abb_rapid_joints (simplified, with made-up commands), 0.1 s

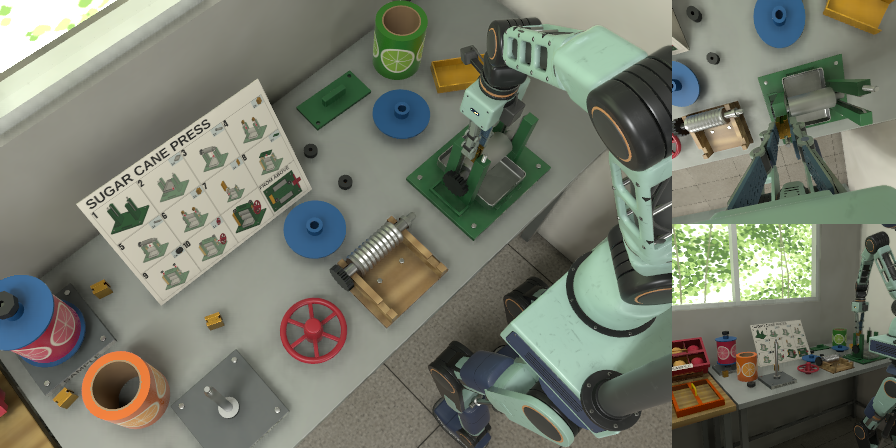R joints -52 22 -67 129 29 46 142, 379 -42 987, 0 0 -100, 6 -100 0, 19. Torso joints 385. Base. Camera 73 539 1982, 32 -25 -91, -64 -77 -1
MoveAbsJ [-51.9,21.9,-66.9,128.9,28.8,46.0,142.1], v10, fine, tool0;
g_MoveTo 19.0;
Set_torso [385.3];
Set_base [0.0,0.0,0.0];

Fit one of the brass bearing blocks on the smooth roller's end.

MoveAbsJ [-49.7,23.3,-64.5,129.4,30.8,44.6,140.4], v100, fine, tool0;
g_MoveTo 9.5;
